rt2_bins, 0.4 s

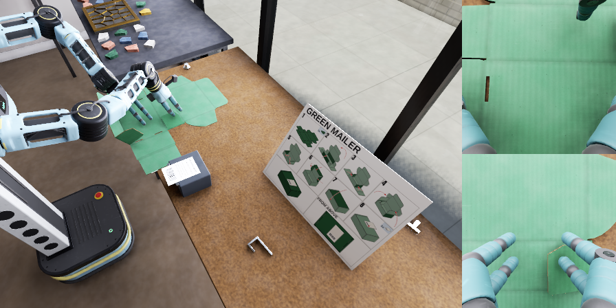R 633 -35 815, 36 0 -93, 0 -100 0, 57, tips 19 -37 131, 19 36 131, -19 35 130, -19 -37 131. L 515 54 784, 43 0 -90, 0 -100 0, 112, tips 18 95 113, 19 -94 113, -19 -96 112, -19 95 112. Base. Camera 398 -933 1629, 31 53 -79, 86 -51 -1

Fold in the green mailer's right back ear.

0 130 127 127 128 128 128 123 128 128 128 128 128 128 128 130 129 128 128 128 128 128 128 128 128 128 0 128 128 128 128 128 128 128 129 128 128 128 128 128 128 128
